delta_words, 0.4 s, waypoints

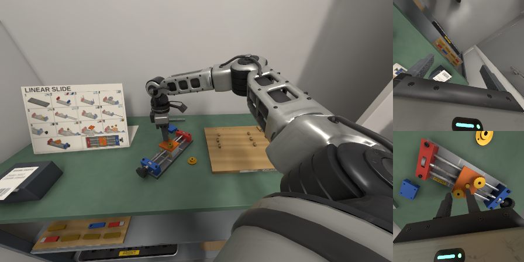R -134 352 452, 0 100 0, 17 0 -98, 32. L -451 143 12, 0 100 0, -73 0 -68, 110. Base. Head -43 36. Camera 444, 0 59 81, 100 0 0

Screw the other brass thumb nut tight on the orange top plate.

R right 2 up 18 near 17 tipaway 1 ccw 25 tipleft 1 open 49 L right 0 B500500500
